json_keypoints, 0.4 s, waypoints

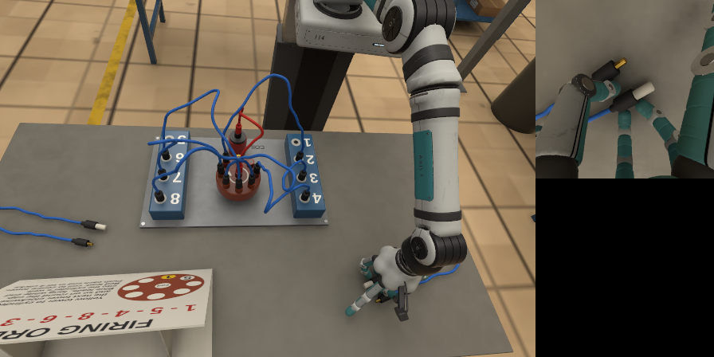R 757 123 815, 0 0 -100, -92 -40 0, 29, tips 0 -22 146, 113 -37 129, 13 18 146, -14 18 146, -113 -37 129. Base. Camera 946 -238 1537, -54 9 -84, -2 99 12
{"arm": {"points": [757.4, 122.9, 934.5, 779.7, 132.9, 814.5, 734.7, 113.5, 814.5], "thumb": [0.0, -22.1, 146.4], "index": [113.1, -37.0, 128.9], "middle": [13.3, 18.2, 146.2], "ring": [-13.5, 18.4, 146.2], "little": [-112.6, -37.0, 129.3]}, "base": [0.0, 0.0, 0.000]}

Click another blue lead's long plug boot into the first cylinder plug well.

{"arm": {"points": [756.8, 122.9, 933.0, 771.2, 129.5, 813.0, 741.7, 116.7, 813.1], "thumb": [0.0, -14.9, 146.4], "index": [112.9, -36.7, 129.0], "middle": [9.0, 12.8, 146.3], "ring": [-9.2, 13.0, 146.3], "little": [-112.5, -37.0, 129.4]}, "base": [-0.2, 0.0, 0.000]}
